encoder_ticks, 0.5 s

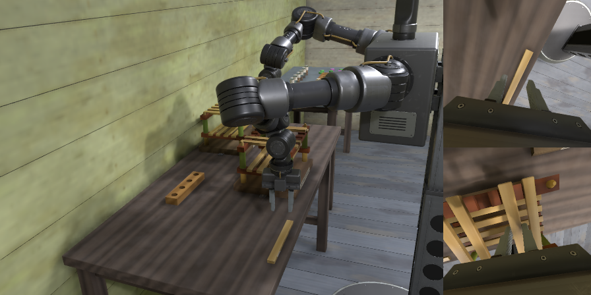R joints 110 6 -117 100 -70 15 -3, 502 -106 205, 1 -14 -99, 7 -99 14, 21. L joints 96 47 -127 140 -65 -21 -80, 324 306 93, 0 0 -100, -97 -23 0, 42. Torso joints 763. Base. Camera -25 1315 715, 44 -82 -37, -89 -45 -6
3296,2121,714,3189,1246,2217,2009,21,3138,2577,607,3639,1313,1807,1140,42,763,0,0,2048

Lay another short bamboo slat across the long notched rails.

3295,2122,713,3190,1247,2216,2009,0,3035,2642,627,3597,1324,1736,933,42,764,0,0,2048
